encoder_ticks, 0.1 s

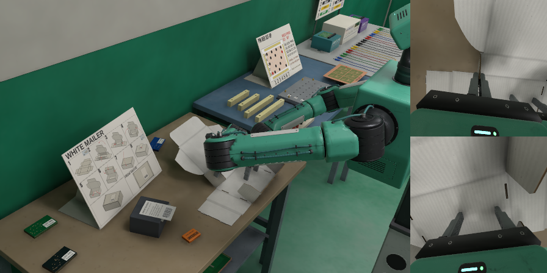R joints 54 23 -88 90 52 -77 69, 532 -53 16, 8 0 -100, 3 -100 0, 75. L joints 72 31 -104 96 56 -65 78, 596 125 78, 26 1 -97, 3 -100 0, 4. Torso joints 771. Base. Camera -147 1413 1152, 46 -72 -52, -81 -58 9
2662,2307,1046,3071,2640,1176,2838,75,2871,2399,861,3137,2680,1307,2937,4,771,0,0,2048

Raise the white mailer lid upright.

2659,2305,1045,3060,2633,1185,2838,75,2840,2412,840,3188,2568,1319,3006,4,770,0,0,2048
